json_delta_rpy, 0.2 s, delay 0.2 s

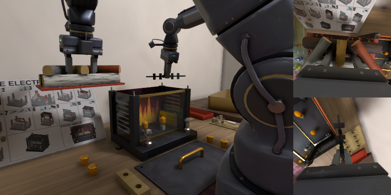R 601 -120 268, 23 -10 -97, 88 -40 26, 12. L 545 312 279, 20 0 -98, -1 -100 0, 59. Base. Camera -1 492 311, 77 -62 -18, -63 -78 -1

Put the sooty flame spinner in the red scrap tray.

{"right": {"position": {"x": 7.2, "y": -46.5, "z": -1.1}, "rotation": {"roll": 0.9, "pitch": 1.2, "yaw": -7.4}, "grip": 0.00}, "left": {"grip": 0.45}}
